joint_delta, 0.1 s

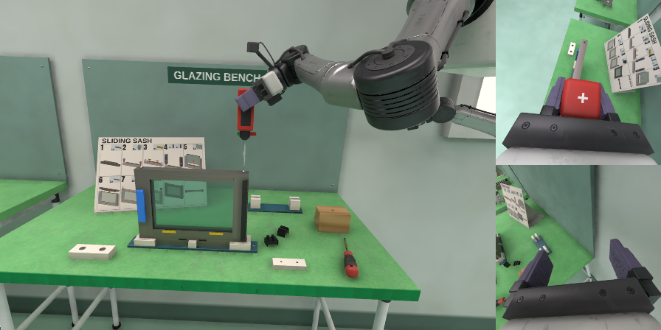R joints -20 31 -33 140 -18 -41 -148, 329 -116 366, 85 40 -34, 42 -91 0, 94. L joints -34 47 28 134 1 -92 -106, 300 578 432, 34 74 -58, 91 -42 0, 42. Torso joints 682. Base. Camera -320 907 455, 84 -48 -26, -49 -87 4

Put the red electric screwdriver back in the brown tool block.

R500499500499500500500500 L502505506507509494495489 B500500500
